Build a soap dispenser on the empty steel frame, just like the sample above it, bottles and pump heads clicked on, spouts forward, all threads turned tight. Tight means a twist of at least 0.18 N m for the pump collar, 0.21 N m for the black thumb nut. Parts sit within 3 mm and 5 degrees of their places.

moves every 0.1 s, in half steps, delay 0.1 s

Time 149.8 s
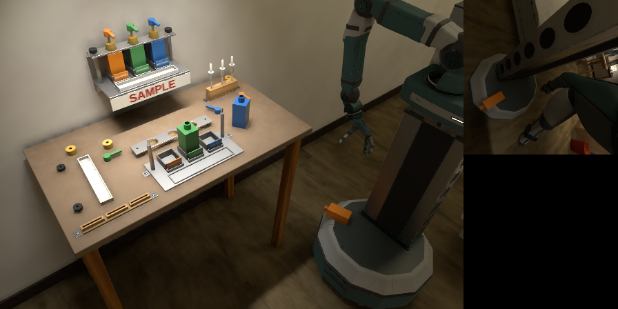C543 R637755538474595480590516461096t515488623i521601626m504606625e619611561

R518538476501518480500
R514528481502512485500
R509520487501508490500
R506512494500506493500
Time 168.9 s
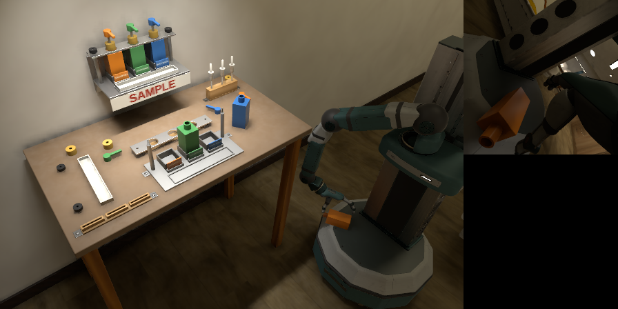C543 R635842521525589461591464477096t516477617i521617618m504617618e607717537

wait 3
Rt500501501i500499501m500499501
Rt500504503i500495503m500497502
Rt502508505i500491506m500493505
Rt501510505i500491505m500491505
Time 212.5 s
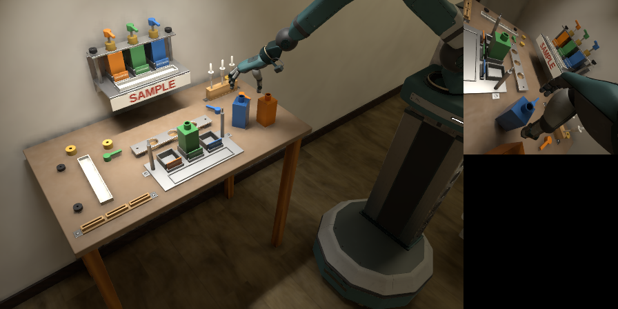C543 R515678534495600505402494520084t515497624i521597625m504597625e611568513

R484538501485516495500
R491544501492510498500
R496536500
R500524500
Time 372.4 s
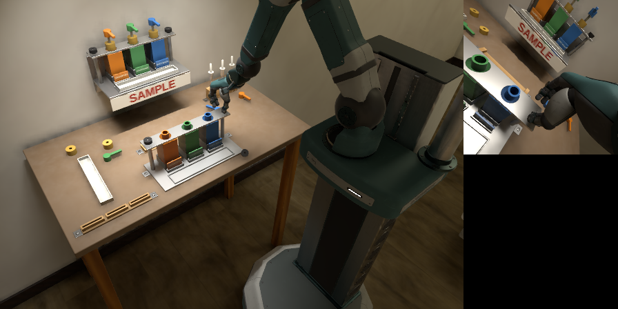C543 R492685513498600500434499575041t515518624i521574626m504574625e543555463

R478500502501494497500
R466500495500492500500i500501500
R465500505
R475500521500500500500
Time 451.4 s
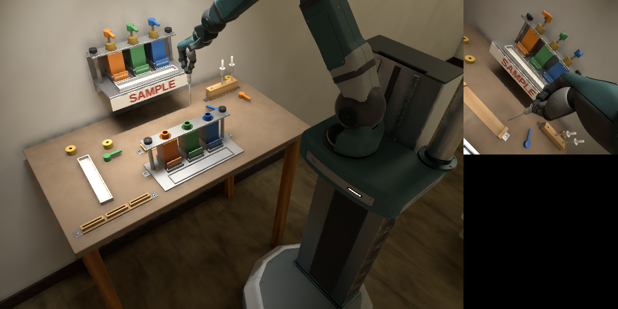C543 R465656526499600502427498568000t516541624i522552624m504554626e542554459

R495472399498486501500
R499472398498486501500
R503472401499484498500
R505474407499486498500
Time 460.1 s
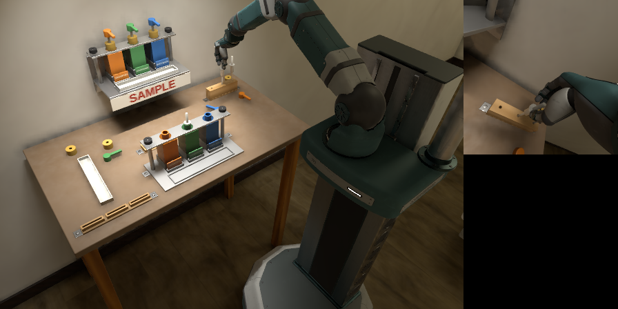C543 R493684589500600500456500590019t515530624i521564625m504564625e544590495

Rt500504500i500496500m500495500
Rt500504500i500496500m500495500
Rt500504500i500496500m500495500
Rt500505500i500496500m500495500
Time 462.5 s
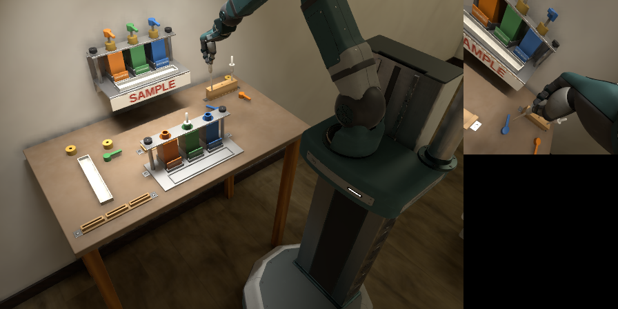C543 R482660550501600501440499580000t515541623i521555625m504552624e545559471

R487470394500484500500
R491470394499484498500
R496470393499484498500
R499470394499486498500
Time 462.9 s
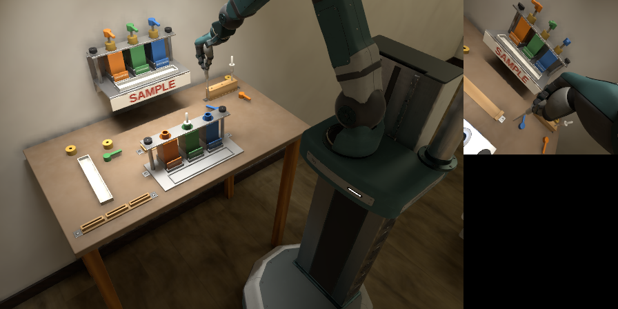C543 R480653527501600502431499572000t515541623i521555625m504552624e549549457

R504470395499486498500
R507472400499486498500
R507484422499488498500
R504498447499492498500
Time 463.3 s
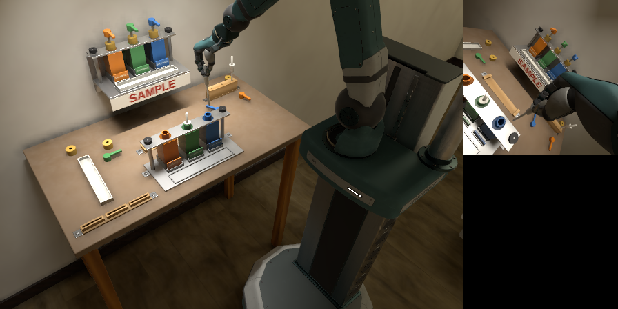C543 R482647507501600503423499564000t515541623i521555625m504552624e557542444

R500510474
R497514492
R496510498
R499506498
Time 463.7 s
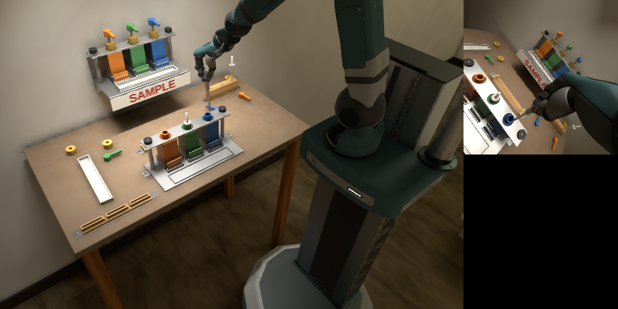C543 R482649502501600502422499562000t515541623i521555625m504552624e559541441

R499502498500500500500
hold
R500500500
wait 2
R503502498500504504500
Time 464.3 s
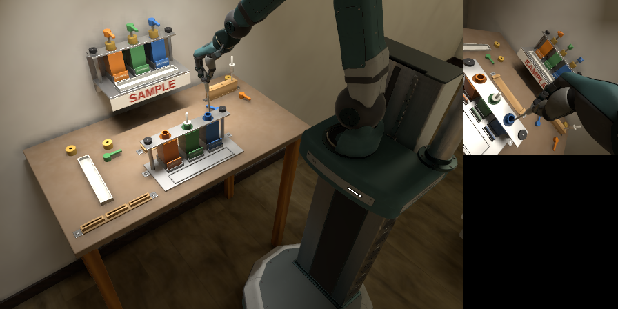C543 R482650502501600502422499562000t515541623i521555625m504552624e559541441

R504504495501506509500t500509497i500492497
R505504497501506509500
R503502498503504508500
R503502498502504506500
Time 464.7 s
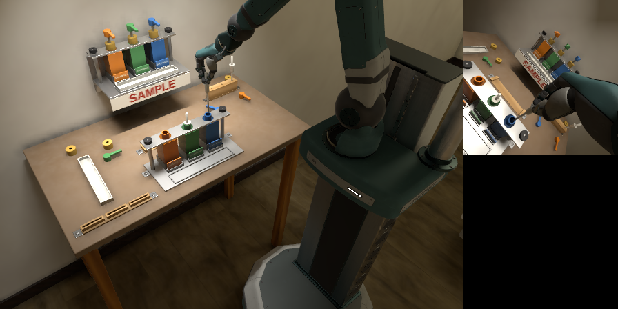C543 R483650501496600503424495565000t515541623i521555625m504552624e559541441

R502504499t501511496i499493497
R502516499
R500530500
R500546500
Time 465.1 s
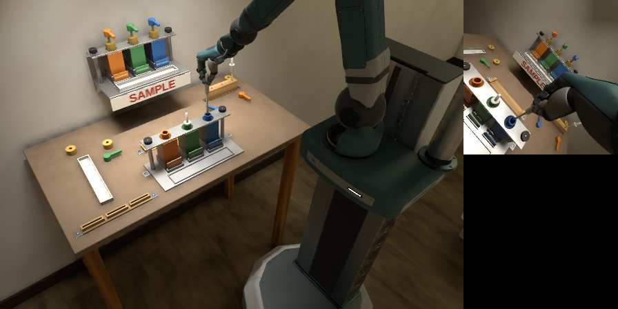C543 R483652501494600504425493566000t515541623i521555625m504552624e559541441

R500558500
R500564500
R500564500
R500556500
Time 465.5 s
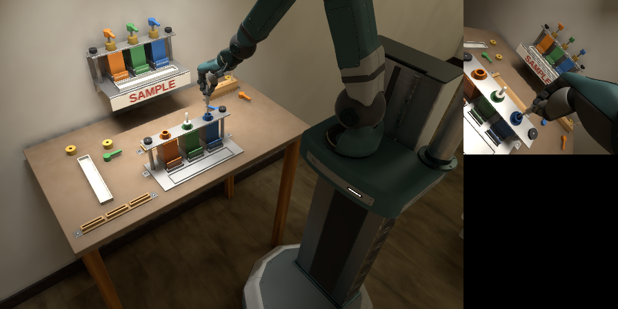C543 R483664501494600504425493566000t515541623i521555625m504552624e552544447

R500544500
R502532499
R502526499501500502500
R500526500
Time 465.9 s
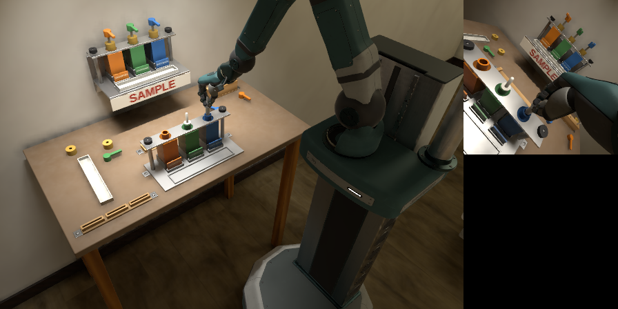C543 R483674501494600504425493566000t515541623i521555625m504552624e546549452

R500530500
R500526500
R500520500
R500510500
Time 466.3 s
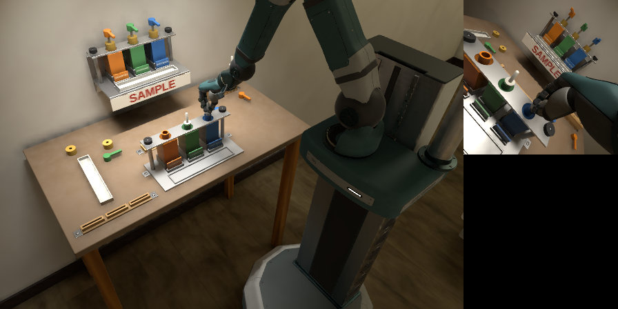C543 R483680501493600504425492566000t515541623i521555625m504552624e542552455

hold
hold
Rt501510497i499494498
R500502500t501504498i499498499m500502500
Rt500493500i500507500m500510501
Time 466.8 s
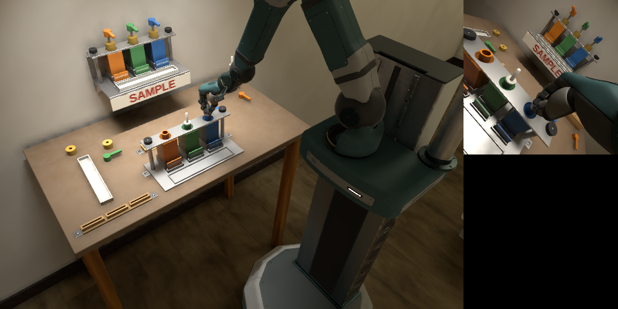C543 R483681501493600504425492566000t515541623i521555625m504552624e541553456

R500496500t500485501i500512501m500514501
R499470506t500483501i500512500m500513500
R498444515499502498500t500489501m500509500
R496446545499508498500i500503500m500504500
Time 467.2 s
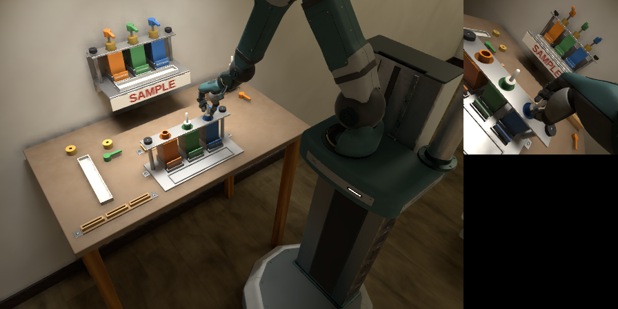C543 R483679501493600504425492566021t515529624i521566625m504565625e543551455

R492462576499512498500
R491482598499514498500
R496494605499514498500
R502500603499514498500
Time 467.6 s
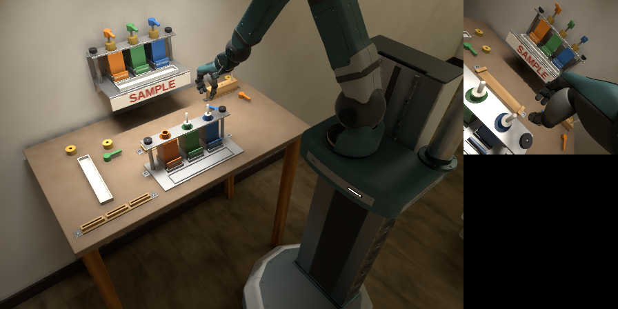C543 R481670516495600503431494572029t515525624i521569625m504569625e546551457

R507502604499514498500
R512504604499514498500
R515502605499514498500
R521502603502514499500
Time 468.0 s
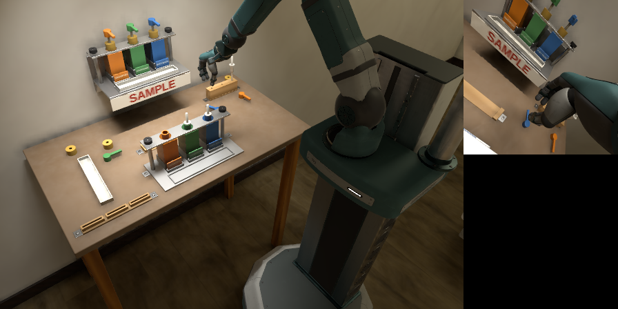C543 R482671537497600502439496579029t515525624i521569625m504569625e544557467

R525502603502512499500
R527502601499512498500
R531502601499514498500
R535502599500512500500
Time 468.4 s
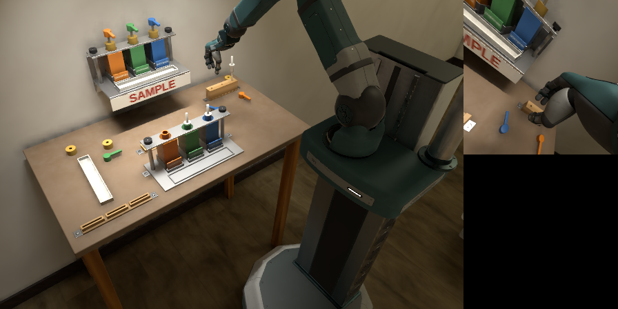C543 R487671559498600501446498584029t515525624i521569625m504569625e544565478

R539502598502512499500
R543502596500512500500
R543504593500512500500
R543514586500512500500
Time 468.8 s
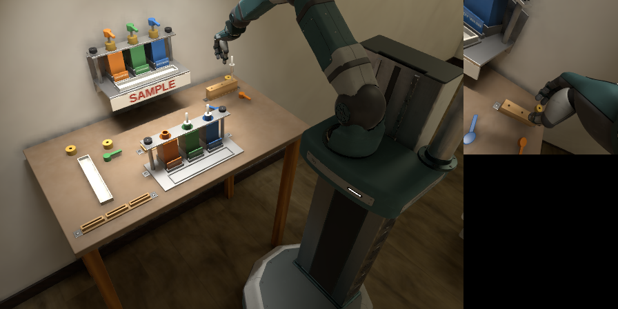C543 R494671580499600500455499589029t515525624i521569625m504569625e546576488

R541526576500510500500
R531536552500506500500
R517538527
R508530512
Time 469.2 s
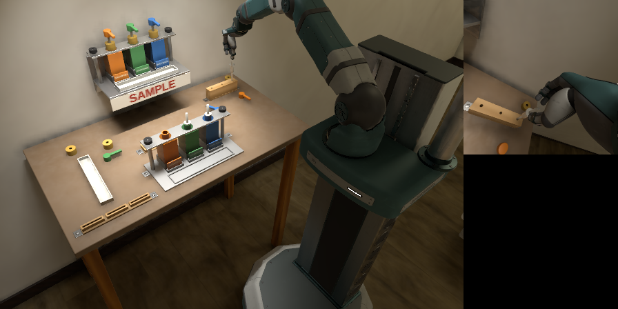C543 R502677596500600499462501592029t515525624i521569625m504569625e548588496

R505520504503500501500
R503512501
R500504500500500500500
hold
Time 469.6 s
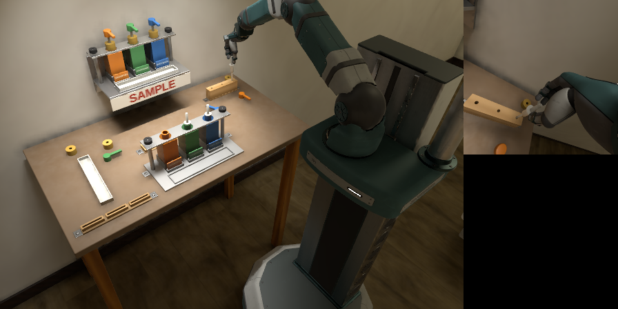C543 R504682598500600500462500592029t515525624i521569625m504569625e548592498

hold
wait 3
R500508500t500506500i500495500m500495500
R500516500
R500516500t500506500i500494500
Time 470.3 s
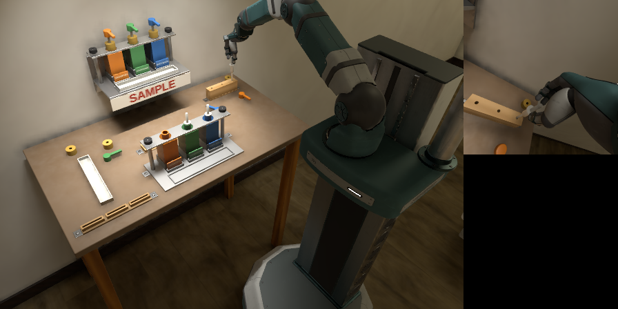C543 R503682598500600500462500592027t515526624i521568626m504568625e548592498

R500512500t500505500i500494500m500495500
Rt500504500i500494500m500495500
R502502499t500504500i500494500m500495500
Rt500505500i500494500m500495500
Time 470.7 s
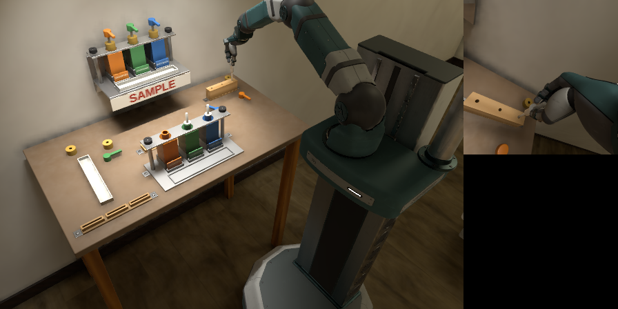C543 R503685598500600500462500592013t515533625i521560626m504561625e548594499

R500500500t500505500i500494500m500495500
Rt500505500i500494500m500495500
Rt500505500m500495500
Rt500501500i500497499m501499500
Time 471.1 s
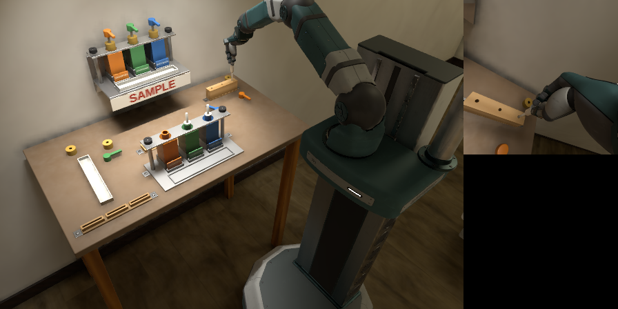C543 R503685598500600500462500592002t515538625i521554626m504556625e548594499

Rt500506498i499495498m501499499
Rt501511496i499494497m501497498
Rt501514495i499493497m500495497
R500494500t500508497i500497499m500496498
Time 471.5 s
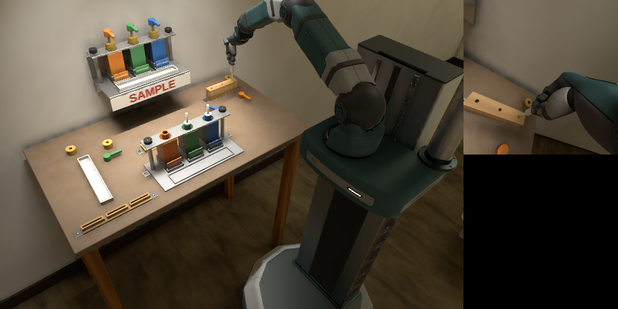C543 R503685598500600500462500592000t516539624i521550625m504556626e548594499

R500468500i500496499m500495498
R500440496
R504428476t500508497i499495498
R506430454500498500500
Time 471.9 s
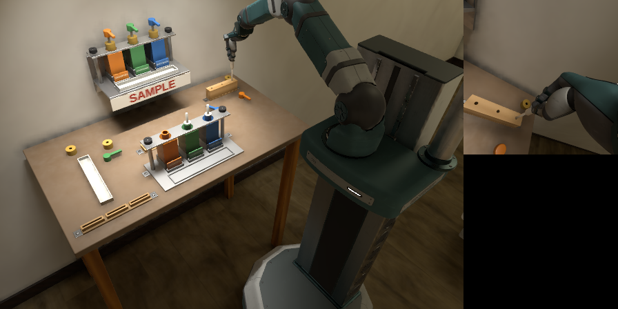C543 R503679597500600500462500592000t515540624i521549625m504555626e549590497

R509448428t500509497m501494497
R511464410500496500500t501510497i500495498
R514472403500496500500t501511496
R517472401t501512495
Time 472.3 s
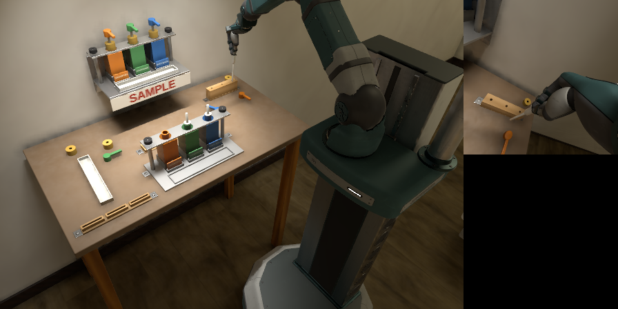C543 R505667583500600501460499592000t515540624i521548624m504555626e551572487

R517474401498496501500
R517474401
R520474404497496499500t501512496
R521476413499496498500
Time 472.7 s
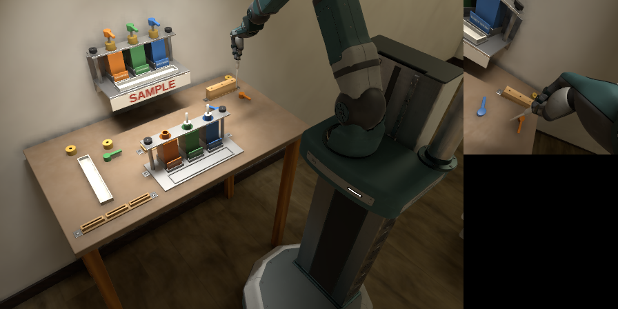C543 R509661562499600502458498591000t515540624i522548625m504555626e556556473

R517482430
R511490450497498499500
R506500472t501510497i498495498m500495498
R501508487t501509497i499496498
